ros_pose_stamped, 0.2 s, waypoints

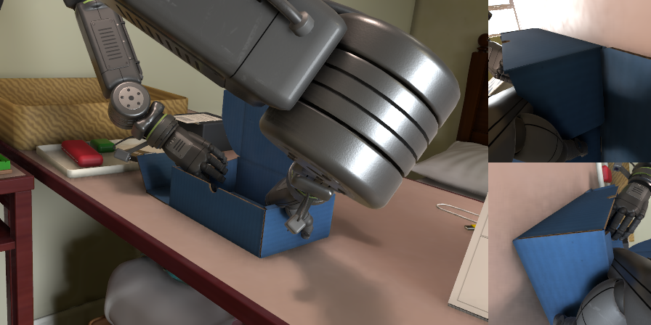R 527 -111 823, 56 7 -83, -12 99 0, 13, tips 11 26 103, 18 51 104, 4 52 103, -10 51 101, -22 53 92. L 526 107 834, 81 2 -59, 5 99 11, 0, tips 16 -34 105, 24 -45 105, 4 -43 104, -10 -40 102, -23 -41 92. Base. Camera -1 -614 1124, 61 74 -27, 79 -61 10
right_pose: {position: {x: 0.5272, y: -0.1112, z: 0.8226}, orientation: {x: -0.055, y: 0.954, z: 0.019, w: 0.293}}
right_gripper: {position: 0.0126}
right_thumb: {thumb_x: 0.0110, thumb_y: 0.0263, thumb_z: 0.1027}
right_index: {index_x: 0.0178, index_y: 0.0509, index_z: 0.1041}
right_middle: {middle_x: 0.0038, middle_y: 0.0520, middle_z: 0.1035}
right_ring: {ring_x: -0.0103, ring_y: 0.0513, ring_z: 0.1012}
right_little: {little_x: -0.0225, little_y: 0.0531, little_z: 0.0918}
left_pose: {position: {x: 0.5260, y: 0.1070, z: 0.8342}, orientation: {x: 0.047, y: 0.890, z: 0.036, w: 0.452}}
left_gripper: {position: 0.0000}
left_thumb: {thumb_x: 0.0163, thumb_y: -0.0344, thumb_z: 0.1051}
left_index: {index_x: 0.0237, index_y: -0.0451, index_z: 0.1049}
left_middle: {middle_x: 0.0036, middle_y: -0.0427, middle_z: 0.1036}
left_ring: {ring_x: -0.0099, ring_y: -0.0405, ring_z: 0.1015}
left_little: {little_x: -0.0228, little_y: -0.0415, little_z: 0.0919}
base: {forward: 0.0000, left: 0.0000, turn_left: 0.000}

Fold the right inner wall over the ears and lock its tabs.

right_pose: {position: {x: 0.5274, y: -0.1119, z: 0.8075}, orientation: {x: -0.058, y: 0.952, z: 0.019, w: 0.301}}
right_gripper: {position: 0.0000}
right_thumb: {thumb_x: 0.0111, thumb_y: 0.0304, thumb_z: 0.1016}
right_index: {index_x: 0.0178, index_y: 0.0505, index_z: 0.1040}
right_middle: {middle_x: 0.0042, middle_y: 0.0517, middle_z: 0.1033}
right_ring: {ring_x: -0.0103, ring_y: 0.0514, ring_z: 0.1012}
right_little: {little_x: -0.0226, little_y: 0.0528, little_z: 0.0918}
left_pose: {position: {x: 0.5257, y: 0.1067, z: 0.8288}, orientation: {x: 0.054, y: 0.885, z: 0.032, w: 0.462}}
left_thumb: {thumb_x: 0.0167, thumb_y: -0.0666, thumb_z: 0.0869}
left_index: {index_x: 0.0161, index_y: -0.0310, index_z: 0.0982}
left_middle: {middle_x: 0.0039, middle_y: -0.0377, middle_z: 0.1007}
left_ring: {ring_x: -0.0094, ring_y: -0.0381, ring_z: 0.1000}
left_little: {little_x: -0.0227, little_y: -0.0414, little_z: 0.0919}
base: {forward: 0.0001, left: 0.0000, turn_left: 0.000}
